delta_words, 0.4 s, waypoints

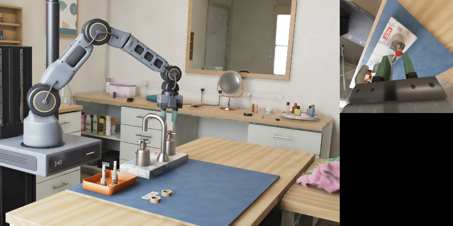R 10 283 1654, 1 100 0, 96 -1 27, 31. Base. Camera 470, 1 15 99, 100 -5 0

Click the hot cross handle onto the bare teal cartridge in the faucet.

R left 34 up 76 away 19 tipaway 0 open 53 B500500500
